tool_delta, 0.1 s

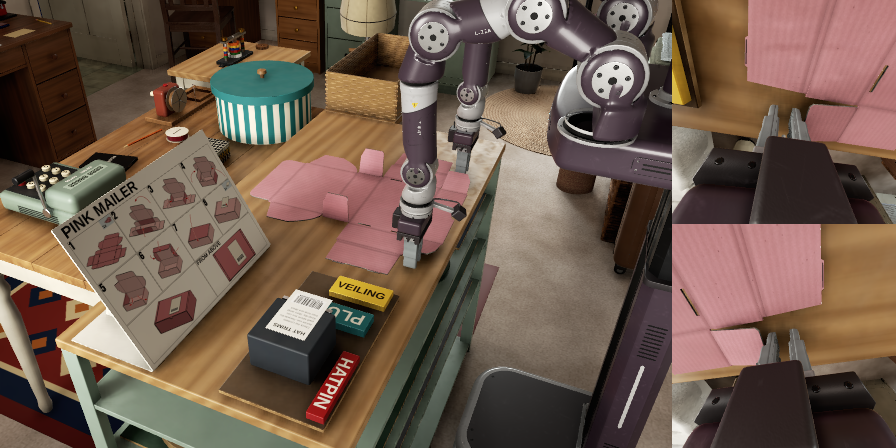R 339 809 1472, -1 100 0, 40 0 92, 18. L 161 809 1068, 0 100 0, 40 0 92, 18. Base. Camera 1689, 0 56 83, 100 0 0

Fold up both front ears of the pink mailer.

R500496501500500499500 L499504501500500500500
